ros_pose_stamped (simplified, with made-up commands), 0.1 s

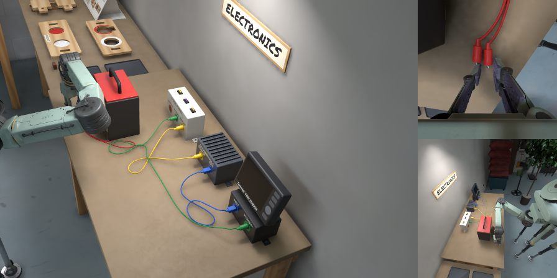R 542 239 20, -3 7 -100, -95 -31 1, 25. Base. Camera 333 -1230 1146, 39 65 -66, 89 -44 10
pose: {position: {x: 0.5419, y: 0.2385, z: 0.0203}, orientation: {x: -0.808, y: 0.588, z: 0.034, w: 0.021}}
gripper: {position: 0.0251}
base: {forward: 0.0000, left: 0.0000, turn_left: 0.000}

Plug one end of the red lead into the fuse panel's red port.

pose: {position: {x: 0.5478, y: 0.2196, z: 0.0203}, orientation: {x: -0.808, y: 0.588, z: 0.034, w: 0.022}}
base: {forward: 0.0001, left: 0.0000, turn_left: 0.000}
